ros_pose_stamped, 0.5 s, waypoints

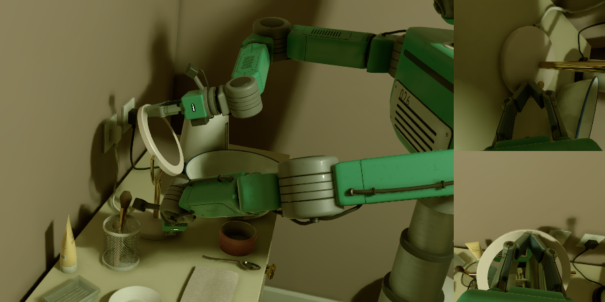R 644 -173 305, 93 -20 -31, -24 -96 -10, 0. L 587 -126 32, 9 -69 -72, 8 -72 69, 0. Camera 601 1028 775, -10 -90 -42, -99 7 11
right_pose: {position: {x: 0.6443, y: -0.1731, z: 0.3053}, orientation: {x: 0.800, y: -0.128, z: 0.586, w: 0.034}}
right_gripper: {position: 0.0000}
left_pose: {position: {x: 0.5867, y: -0.1260, z: 0.0321}, orientation: {x: 0.926, y: 0.053, z: 0.030, w: 0.372}}
left_gripper: {position: 0.0000}

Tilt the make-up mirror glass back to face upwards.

right_pose: {position: {x: 0.6088, y: -0.1685, z: 0.3168}, orientation: {x: 0.802, y: -0.126, z: 0.583, w: 0.037}}
right_gripper: {position: 0.0400}
left_pose: {position: {x: 0.5857, y: -0.1258, z: 0.0232}, orientation: {x: 0.931, y: 0.050, z: 0.011, w: 0.361}}
